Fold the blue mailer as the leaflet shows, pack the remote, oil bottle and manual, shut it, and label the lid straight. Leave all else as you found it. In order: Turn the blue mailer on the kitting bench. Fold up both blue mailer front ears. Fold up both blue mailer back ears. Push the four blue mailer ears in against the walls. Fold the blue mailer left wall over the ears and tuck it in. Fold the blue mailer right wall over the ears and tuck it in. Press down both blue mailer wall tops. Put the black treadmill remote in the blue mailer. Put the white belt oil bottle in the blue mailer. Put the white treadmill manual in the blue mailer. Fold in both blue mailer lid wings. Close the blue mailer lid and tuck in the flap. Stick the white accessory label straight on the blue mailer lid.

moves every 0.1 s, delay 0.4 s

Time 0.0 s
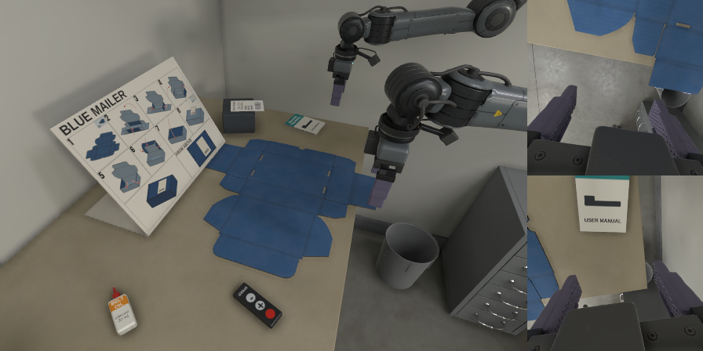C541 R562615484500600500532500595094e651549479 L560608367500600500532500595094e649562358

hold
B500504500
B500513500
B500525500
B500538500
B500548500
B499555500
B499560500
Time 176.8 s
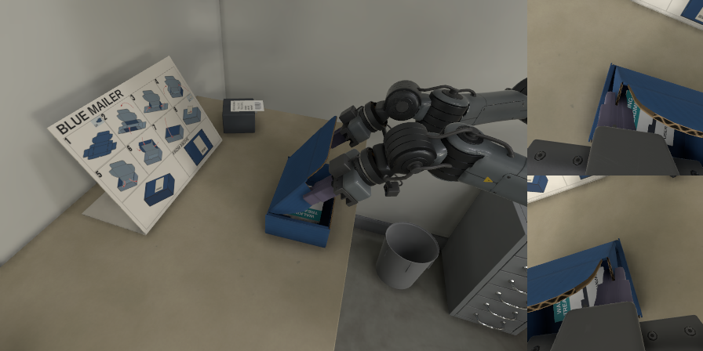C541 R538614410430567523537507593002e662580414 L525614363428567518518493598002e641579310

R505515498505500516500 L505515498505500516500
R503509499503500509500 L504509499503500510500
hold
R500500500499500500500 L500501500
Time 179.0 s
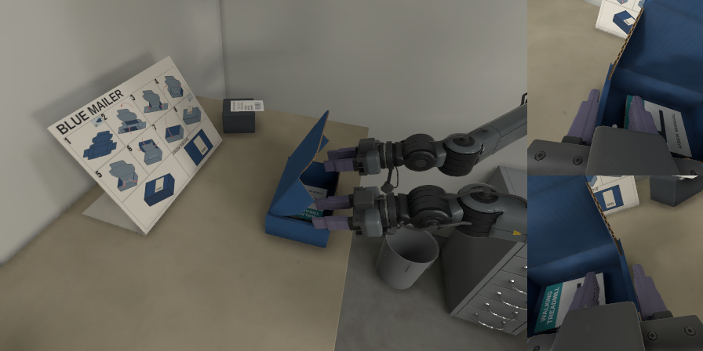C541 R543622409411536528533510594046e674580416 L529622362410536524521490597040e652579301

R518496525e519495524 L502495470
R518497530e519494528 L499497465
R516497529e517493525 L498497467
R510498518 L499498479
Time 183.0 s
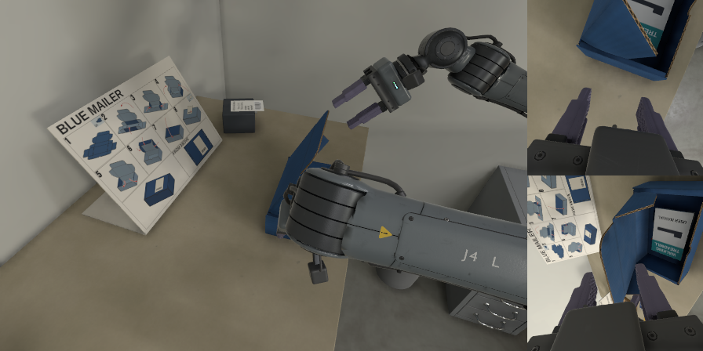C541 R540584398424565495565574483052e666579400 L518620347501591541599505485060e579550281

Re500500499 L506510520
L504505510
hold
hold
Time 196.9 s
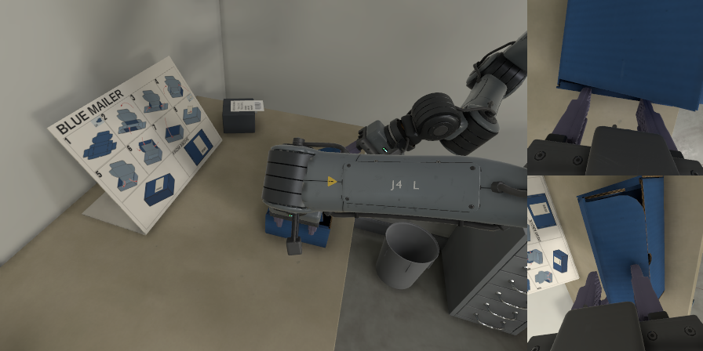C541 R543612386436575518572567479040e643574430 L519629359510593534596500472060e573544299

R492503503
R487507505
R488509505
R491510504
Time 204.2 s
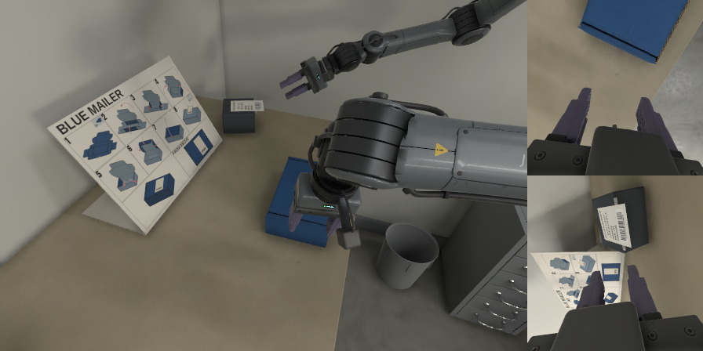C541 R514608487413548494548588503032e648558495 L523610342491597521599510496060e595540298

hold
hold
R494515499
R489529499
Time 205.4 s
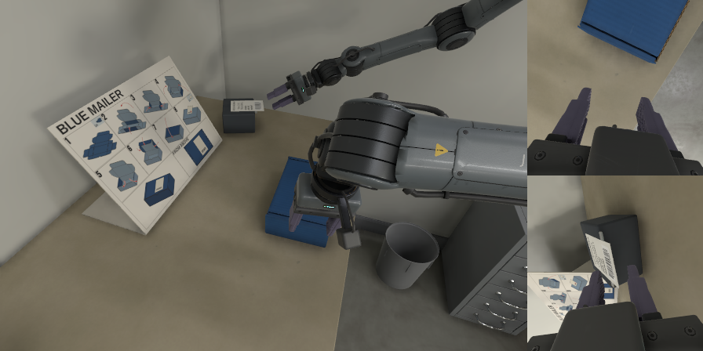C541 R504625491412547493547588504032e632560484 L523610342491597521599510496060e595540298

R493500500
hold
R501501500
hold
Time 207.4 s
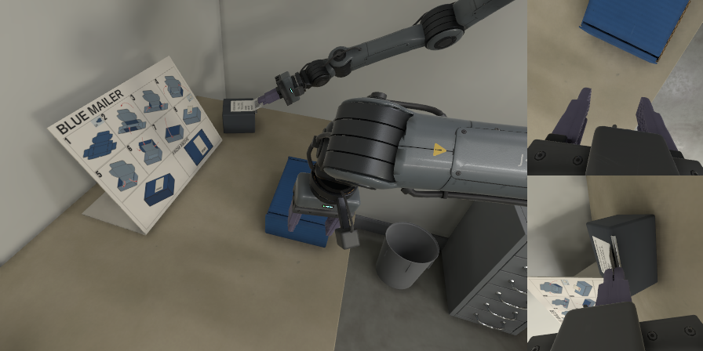C541 R497622490412547493547588504000e627558483 L523610342491597521599510496060e595540298

R513478486
R515487473500503502500
R516495461500504503500
R517501455500504503500
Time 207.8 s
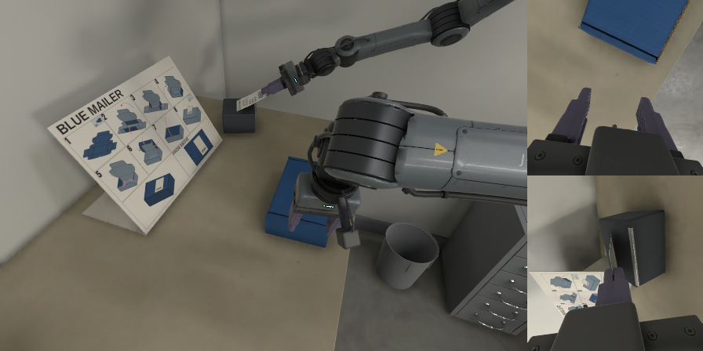C541 R500612490412547494547588504000e635558490 L523610342491597522599510496060e595540298

R516501456500504503500e516516484
R515501456500505504500e514515482
R515501456500505504500
R516502456501504503500
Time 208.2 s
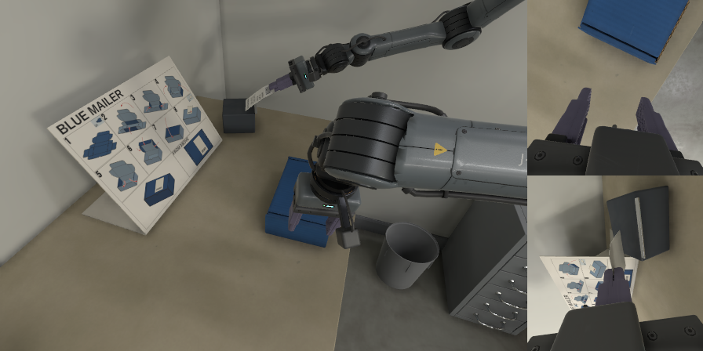C541 R508607474410544499544590501000e645563487 L523610342491597521599510496060e595540298

R516501457501504503500
R516501456500505503500e506513473
R515501456500505503500
R515501457501504503500
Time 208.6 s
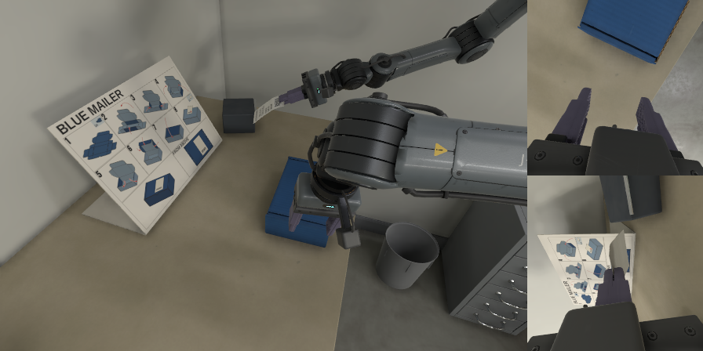C541 R514607457408540505540592499000e651570478 L523610342491597521599510496060e595540298

R516501456501504503500
R516501456500505504500
R516501457500505504500e501507463
R516501457501504503500e500505464
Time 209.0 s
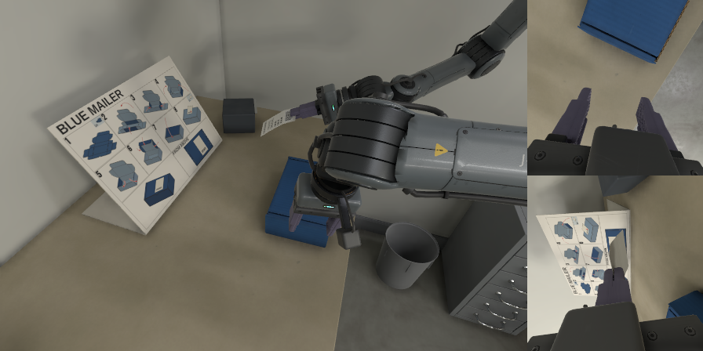C541 R522608435407535512535594497000e653576465 L523610342491597521599510496060e595540298

R515500457501504503500e500503461
R515501456500505503500e500501458
R516501456500505503500
R516501456500504503500
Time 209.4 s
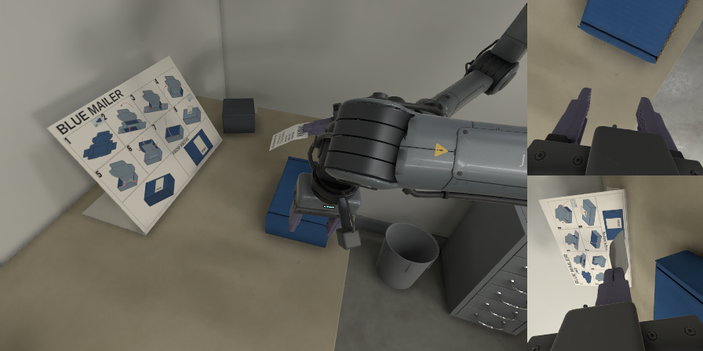C541 R529608418406531517530595495000e654579448 L523610342491597521599510496060e595540298

R515501460500504503500
R509500476
R502499492
hold
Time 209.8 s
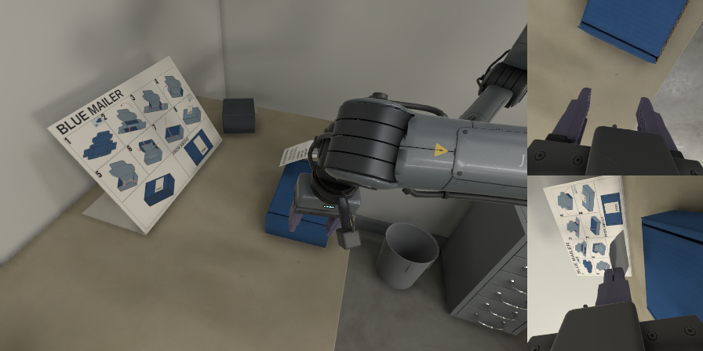C541 R536608399407526524526596494000e655579429 L523610342491597521599510496060e595540298

hold
hold
hold
R497509501 L498503518497503502460
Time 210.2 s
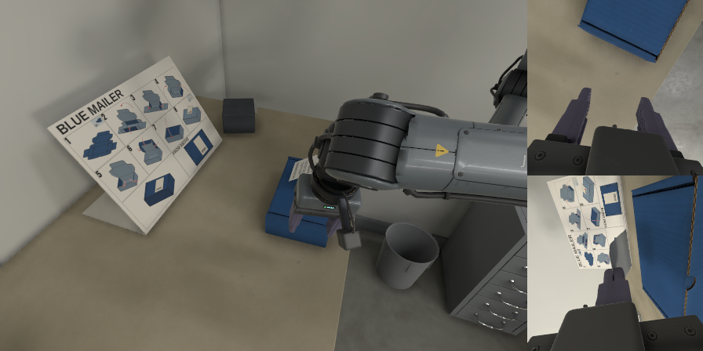C541 R539608390407524527523597493000e655578422 L523610342491597522599510496060e595540298

R494517502e491498498 L495506535495506504460
R494517503e487498500 L494506542494507505460
R496515502e487499502 L494506540494507505500
R500513500500500500500e492500500 L495507540494506504500
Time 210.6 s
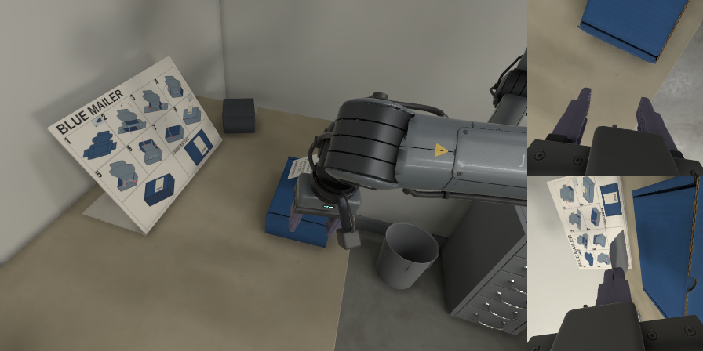C541 R539609390407524527523597493000e655578422 L523610343490597521599511496060e595540300

R503510500e498500498 L495507540494506504460
R504509499e498500498 L495507541494507505464
R504509498e497499499 L495506537494506505500
R503508499e496499500 L497503522496504503500
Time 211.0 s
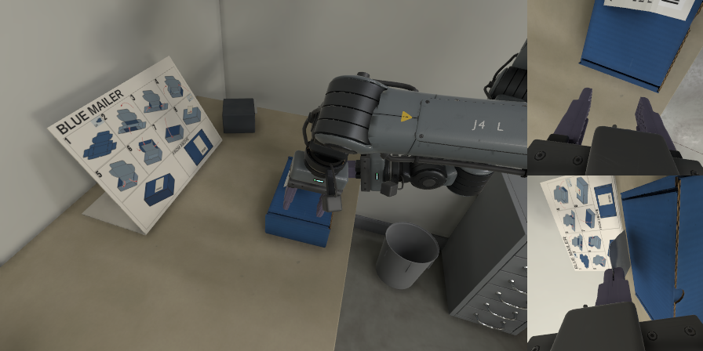C541 R537616391407524527523597493000e650577422 L520613361486598513597516484043e592538314

R502507499e496500500 L500502509
R502507498e496500500 L505506515
R502507499e495499500 L509512530
R502506502e495499500 L511515538
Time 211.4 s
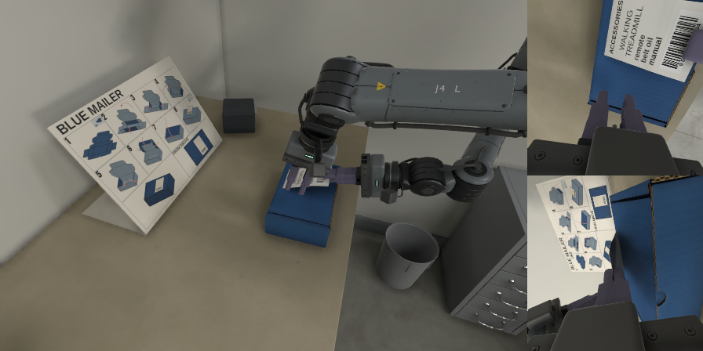C541 R538620390407524527523597493000e649576422 L518616378481598506594520473008e591534329

R501506501e496500500 L510514535
Re497500499 L506513521
L502512507e505501512
L499512501e504504505
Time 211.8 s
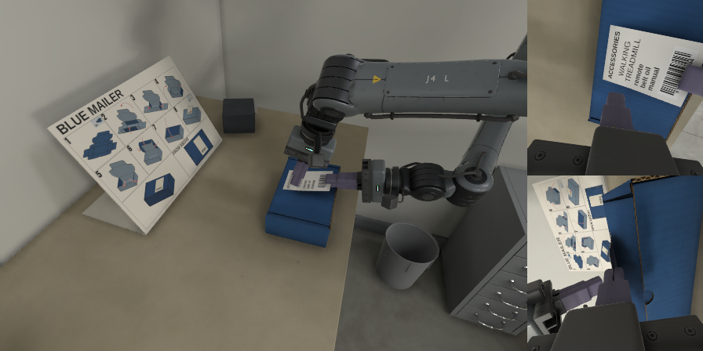C541 R539623390407524527523597493000e647576422 L521620387480598505594520473000e592533339

L500512500e504503505
R500500500500500500500 L500507501e503502504
L500503500e501500501
hold
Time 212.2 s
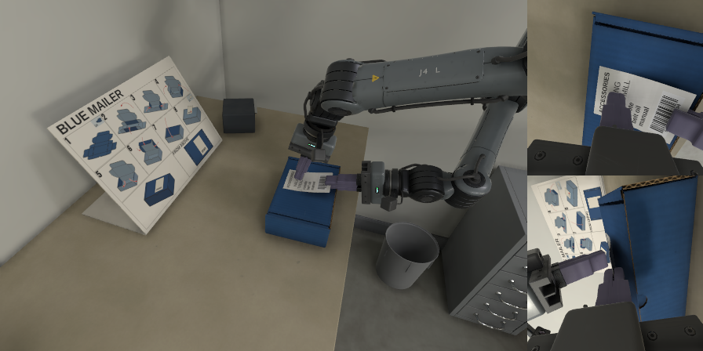C541 R539624390407524527523597493000e646576422 L523626395480598505594521473000e595533347

hold
R501500500500500500512
hold
hold
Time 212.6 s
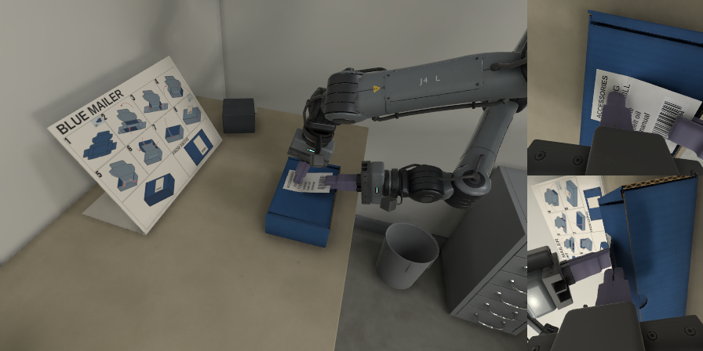C541 R539624390407524527523597493000e646576422 L523628395480598506594521473000e596533348

hold
hold
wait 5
R501500499
R504499499
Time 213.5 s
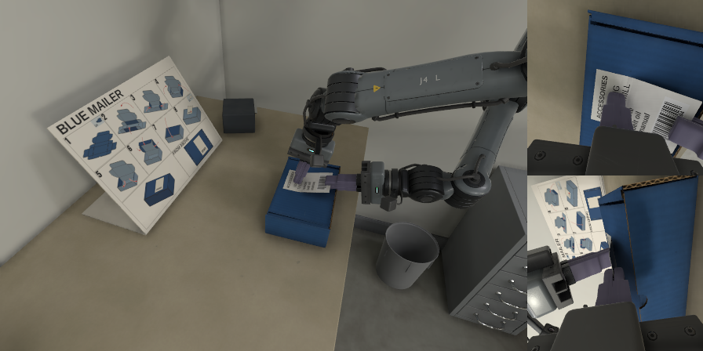C541 R539624390407524527523597493012e646576422 L523628395480598505594521473000e596533348

R507499498
R509499498
R510498497
R512497497
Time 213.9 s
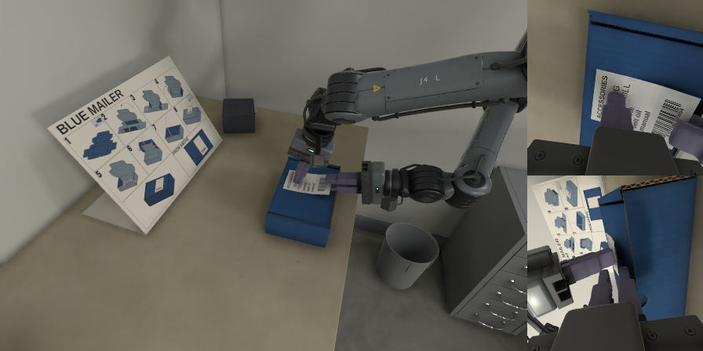C541 R540624390407524527523597493012e647576422 L523628395480598505594521472000e596533348

R516496496
R522493494
R527490492
R530490491
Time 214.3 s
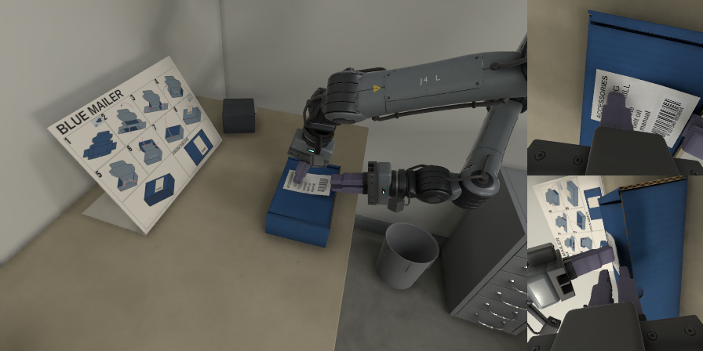C541 R544623389407524527523597493012e650577423 L523628395480598505594521473000e596533348

R528491492e527501496
R517494495e521500494
hold
hold
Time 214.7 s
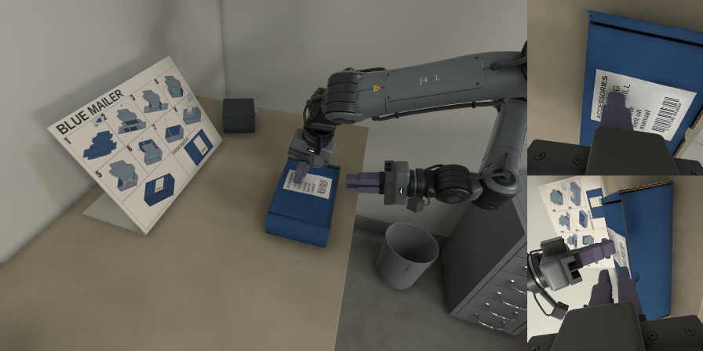C541 R554620386407524527523597493012e658578424 L523628395480598505594521472000e596533348

hold
L503492499
L509484498
L521487493e499520460
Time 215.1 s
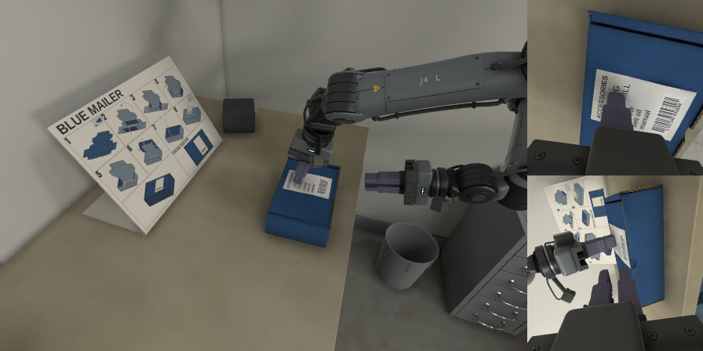C541 R560618384407524527523597493012e664578422 L523628395480598505594521473000e596533348

L533495489e504526457
L535502488
L529504491
L517506495
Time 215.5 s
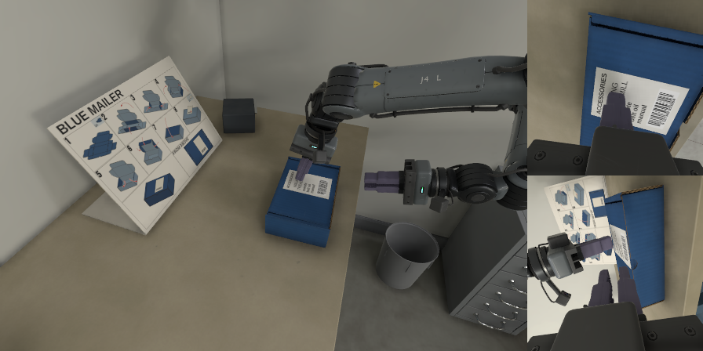C541 R560618384407524527523597493012e663578422 L525623395480598506594521473000e595538337

L506509498
L501510500
L500509501
L500505500
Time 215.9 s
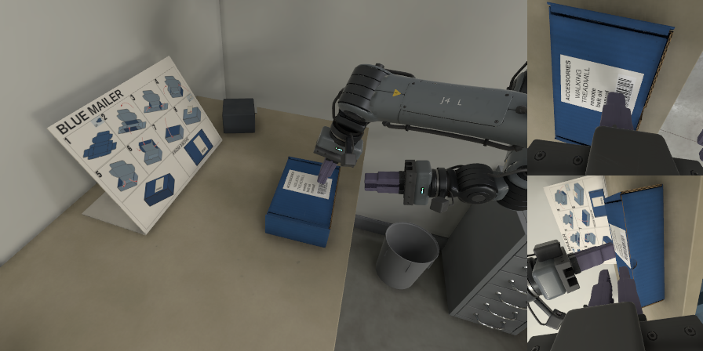C541 R560618384407524527523597493012e663578422 L539624390480598506594521473000e599547326

L500502500
hold
L500500500
R501498502500500500540 L501497499500500500540
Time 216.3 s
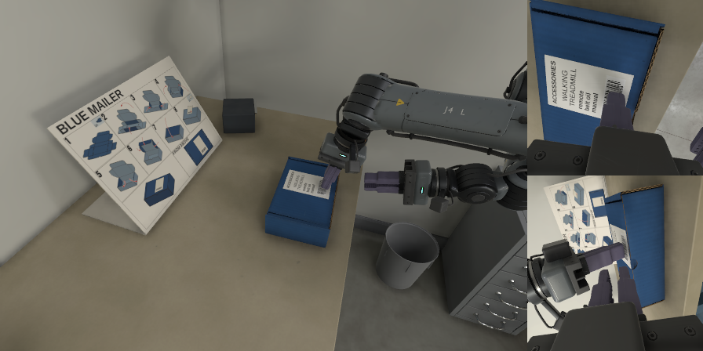C541 R560618384407524527523597493012e663578422 L539628390480598505594521473000e599548326

R502486510500500500540e512501509 L504485491500500500540
R504475521500500500540e521503518 L508474481500500500540
R507478534500500500540e527503528 L513476467500500500540
R509487546500500500540e526502537 L517484457500500500540
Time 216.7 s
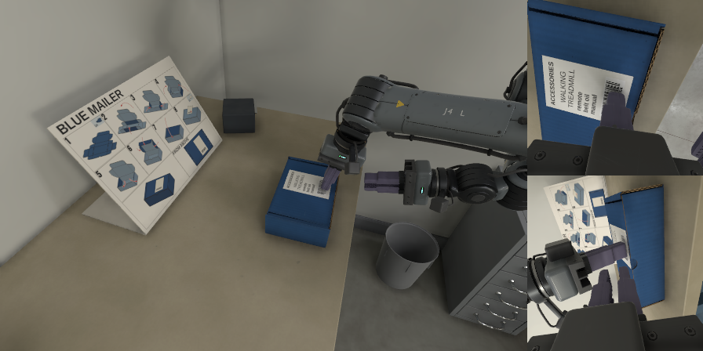C541 R560618384407524527523597493012e664578423 L540627390480598505594521473000e599548326

R511490552500500500540e521500545 L520487452500500500540e507502452
R510490552500500501540e517498547 L519487452500500500540e498486445
R509490551e515495546 L519487451500500499540e497477443
R509490550e514491546 L521488450500500499540e502476445
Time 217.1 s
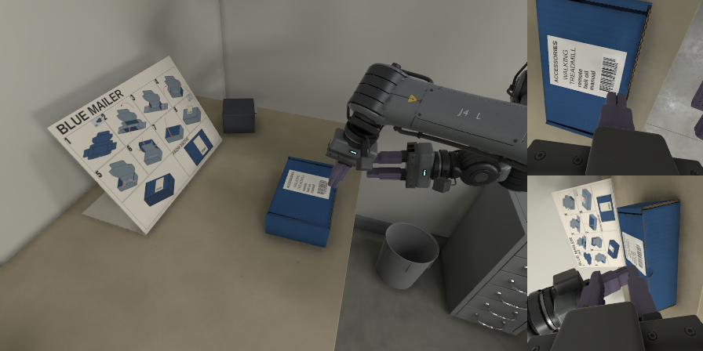C541 R563609396407525527524597493046e674579435 L544618379480598506594521473015e602552312

R510491550e513488545 L521488451500500499529e505473446
R510491552e513485546 L521488451e507468447
R509490551e512481546 L520487451e511464449
R509491547e510479542 L520487452e515461452
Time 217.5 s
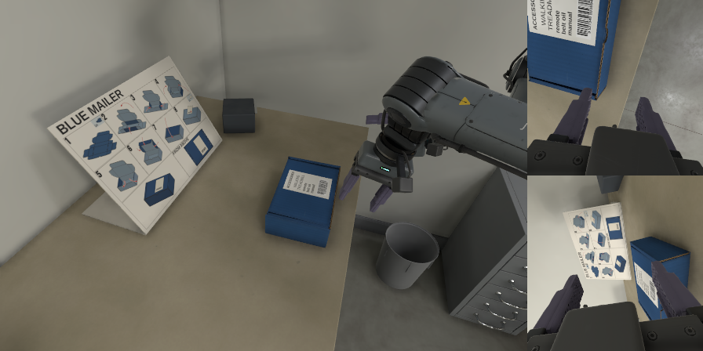C541 R567605419407524527523597493094e681577456 L552612358479598506594522473072e602544287

R506495528 L520487452e519461456
R502498509 L520487451e527468459
L520487450
L519488456
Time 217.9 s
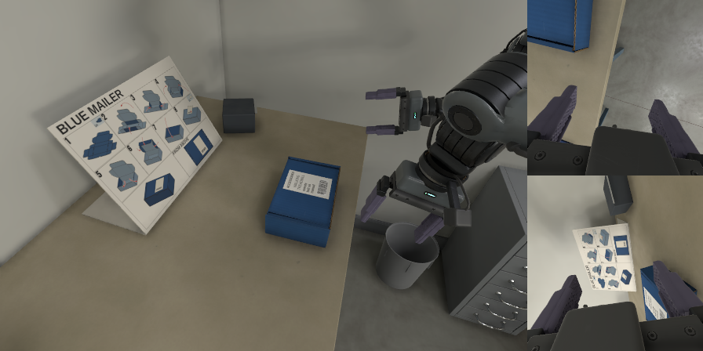C541 R571601441407524527523597493094e687569477 L562607337479598506594522473094e608529264

L512493474
R499500500
hold
hold
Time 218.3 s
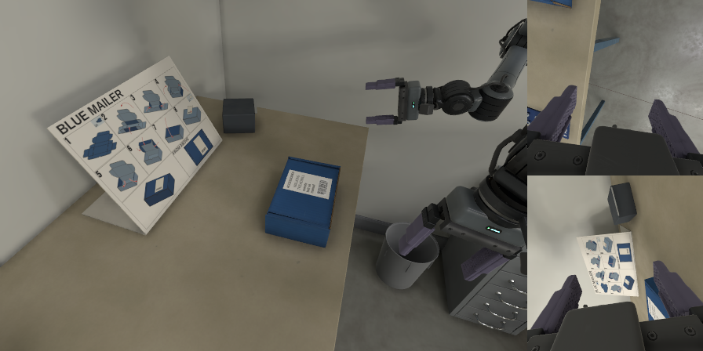C541 R572600446407524527523597493094e687568479 L571601315479598506594521473094e622517247

L500500499
hold
L500500499
L499500499
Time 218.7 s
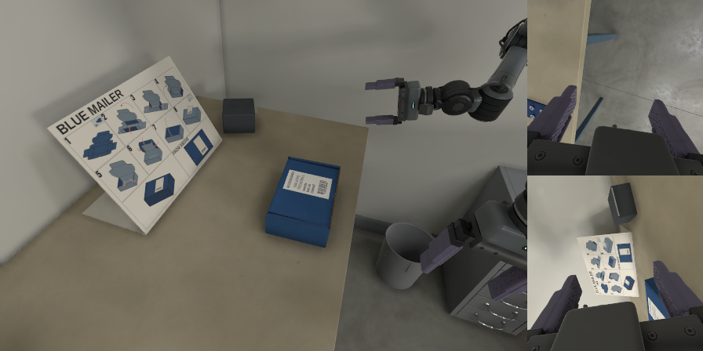C541 R572600446407524527523597493094e687568479 L573600311480598506594521473094e624516246

hold
hold
hold
hold
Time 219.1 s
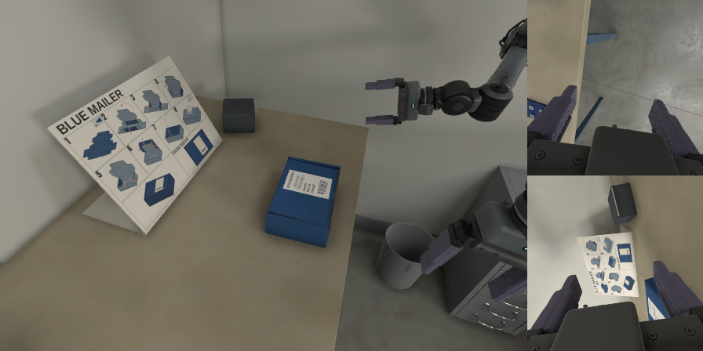C541 R572600446407524527523597493094e687568478 L573600311480598506594521473094e624516246

hold
hold
hold
hold
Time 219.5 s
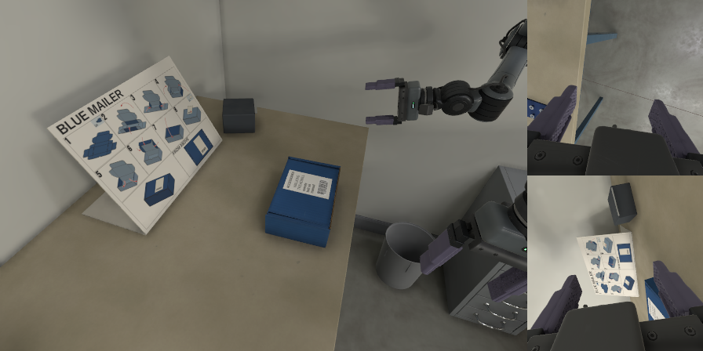C541 R572600446407524527523597493094e687568478 L572600311480598506594521473094e624516246

hold
hold
hold
hold
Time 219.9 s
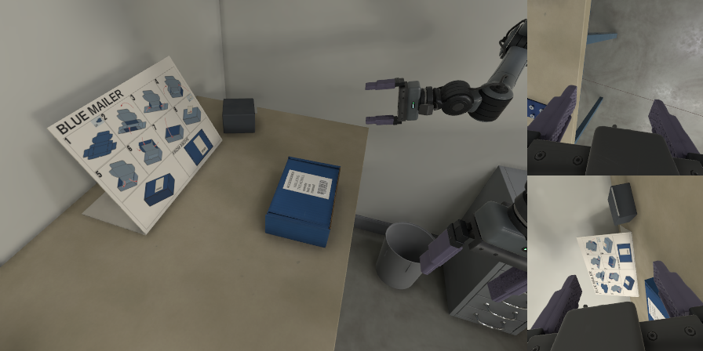C541 R572600446407524527523597493094e687568478 L572600311480598506594521473094e624516246

done
